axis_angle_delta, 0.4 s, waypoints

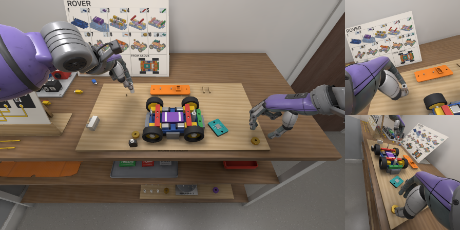R 439 -258 879, -13 12 -98, 70 71 0, 33, tips 15 23 124, 24 71 126, 6 71 125, -10 40 67. L 588 139 925, 6 -33 -94, -99 -17 0, 2, tips 15 -33 124, 16 -57 126, 6 -44 67, -10 -40 59. Base. Head 0 50. Camera 179 0 1254, 64 0 -77, 0 -100 0

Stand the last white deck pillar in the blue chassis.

right position: 0.0 0.0 0.0; gripper: 3.4; thumb: 0.0 0.0 0.0; index: 0.0 0.0 0.0; middle: 0.0 0.0 0.0; ring: 0.0 0.0 0.0
left position: -6.5 -5.1 3.4; rotation: 0.01 0.05 -1.00 6.1; gripper: 0.0; thumb: 0.1 -0.8 -0.2; index: 0.1 0.7 -0.3; middle: 0.0 -0.1 -0.2; ring: 0.0 -0.1 -0.1
base: 0.0 0.0 0.0
